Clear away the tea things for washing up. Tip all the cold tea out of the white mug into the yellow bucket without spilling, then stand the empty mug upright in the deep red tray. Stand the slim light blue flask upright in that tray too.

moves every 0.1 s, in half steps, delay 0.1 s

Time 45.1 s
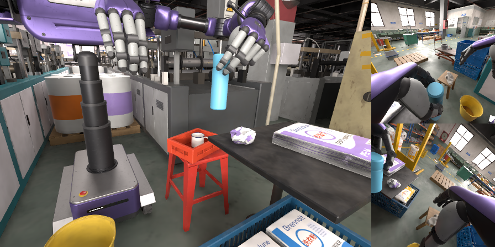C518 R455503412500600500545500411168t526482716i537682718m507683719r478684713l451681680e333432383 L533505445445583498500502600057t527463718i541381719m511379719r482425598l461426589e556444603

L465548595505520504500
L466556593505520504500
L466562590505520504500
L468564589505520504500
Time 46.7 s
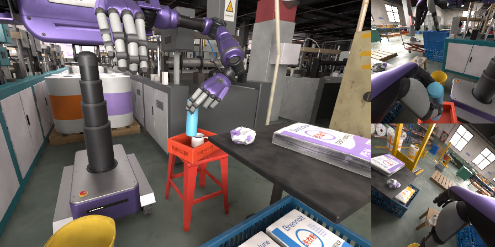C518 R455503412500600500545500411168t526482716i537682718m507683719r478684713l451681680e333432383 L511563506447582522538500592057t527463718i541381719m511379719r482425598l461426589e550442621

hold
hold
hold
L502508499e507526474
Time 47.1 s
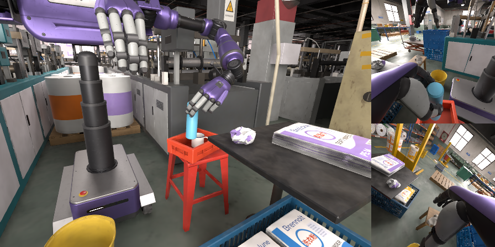C518 R455503412500600500545500411168t526482716i537682718m507683719r478684713l451681680e333432383 L511565506447582522538500592057t526463718i541381719m511379719r482425598l461426589e550442621

L502524496e508536466
L501540494e509544460
L502552499
L502560499
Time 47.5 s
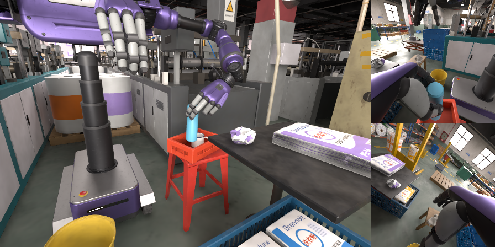C518 R455503412500600500545500411168t526482716i537682718m507683719r478684713l451681680e333432383 L511572505447582523539500592057t526463718i541381719m511379719r482425598l461426589e551447616

L501562502499500498500
L498554501
L498542501
L500528500
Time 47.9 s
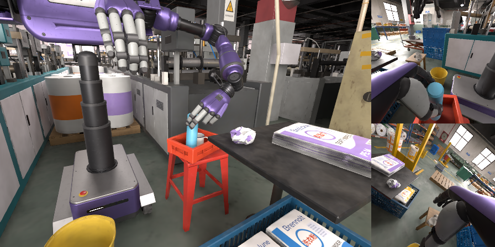C518 R455503412500600500545500411168t526482716i537682718m507683719r478684713l451681680e333432383 L511585505446581523539500592057t526463718i541381719m511379719r482425598l461426589e551455612

L501518502
L499514503
L499512503
L498506501
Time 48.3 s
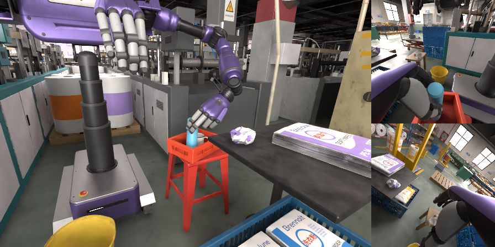C518 R455503412500600500545500411168t526482716i537682718m507683719r478684713l451681680e333432383 L511589505447582522539500592057t526463718i541381719m511379719r482425598l461426589e551457611

L501502502
hold
hold
L499504503t500485498i499507499m500507498
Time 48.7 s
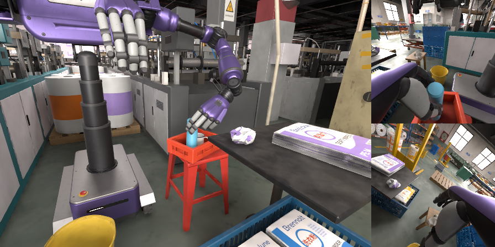C518 R454503412500600500545500411168t526482716i537682718m507683719r478684713l451681680e333432383 L511590504447582522539500592057t527463718i541381719m511379719r482425598l461426589e551457611

Lt500501500i500501500m500501500l500500501
L501502502t500501500i500499500m500499500l500500501
L502502503t499502500i500497500m500497500l501500500
Lt500502500i500496500m500496500l501500500
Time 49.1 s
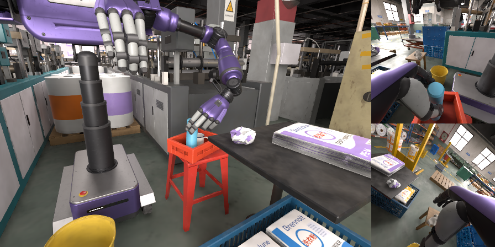C518 R455503412500600500545500411168t526482716i537682718m507683719r478684713l451681680e333432383 L511590504448582522539500592061t528466718i542379720m511378719r482425598l460426589e551457611

Lt499506500i500490500m500491500r500501503l501501503
Lt499513499i500481499m500484500r500501506l502505505
Lt499519499i500477499m500479500r500502506l501502505
Lt500518500i500480500m500480500r500503511l501502508
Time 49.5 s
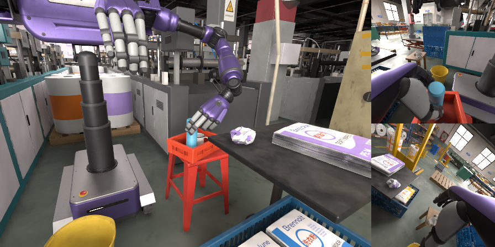C518 R455503412500600500545500411168t526482716i537682718m507683719r478684713l451681680e333432383 L511590505448582522539500592079t527472718i542367720m511367719r482426601l461429592e551457611

Lt500510500r501503509l501501507
Li500496500r500499506l500500505
Lr500500504l501500503
Ll501500503
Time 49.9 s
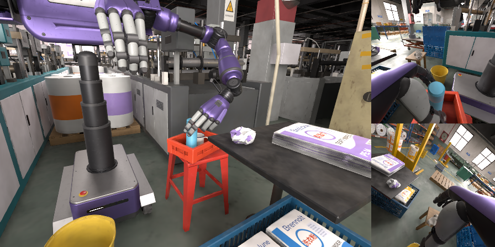C518 R455503412500600500545500411168t526482716i537682718m507683719r478684713l451681680e333432383 L511590505448582522539500592115t526489717i542347719m512348719r483428612l462430601e551457611

hold
Lr500501501l501501502
L498496501
hold
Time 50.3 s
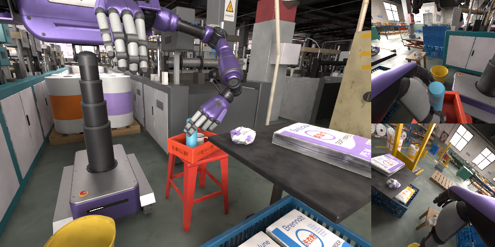C518 R455503412500600500545500411168t526482716i537682718m507683719r478684713l451681680e333432383 L511590505448582522539500592116t526489717i542347719m512348719r483429615l463432604e551457611

hold
L503488501
L509474499
L516450494
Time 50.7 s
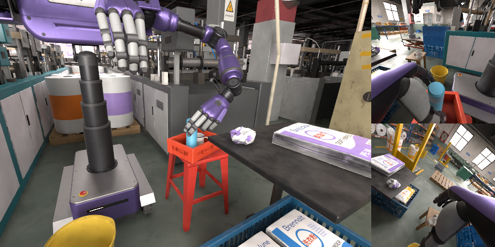C518 R455503412500600500545500411168t526482716i537682718m507683719r478684713l451681680e333432383 L512588504448582522539500592116t526489717i542347719m512347719r483430616l463432604e551456612

L520424494
L527406494
L534398497
L536398500
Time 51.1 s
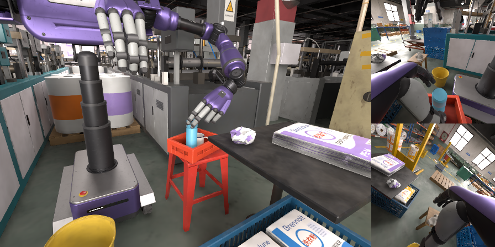C518 R455503412500600500545500411168t526482716i537682718m507683719r478684713l451681680e334432383 L517572503449583522539500592116t526489717i542347719m511347719r483430616l463432604e551447617

L536404503
L530418502
L521438503
L511464502
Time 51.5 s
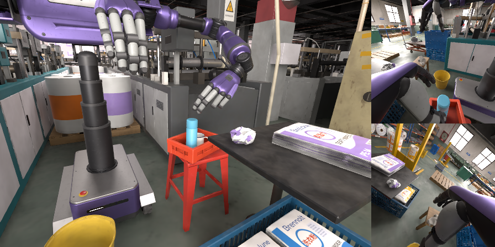C518 R454503412500600500545500411168t526482716i537682718m507683719r478684713l451681680e333432383 L524553502449583521538500592116t526489717i542347719m511347719r483430616l463432604e550439621

L504486502
L499498503
hold
hold
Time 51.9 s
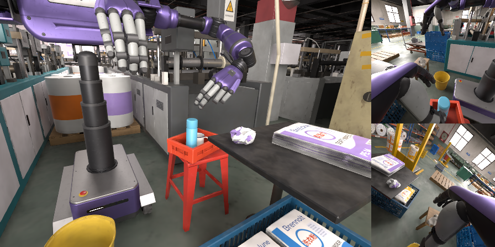C518 R455503412500600500545500411168t526482716i537682718m507683719r478684713l451681680e333432383 L525550503448583522539500592116t526489717i542347719m511347719r483430616l463432604e551439621

hold
hold
L499502503
hold
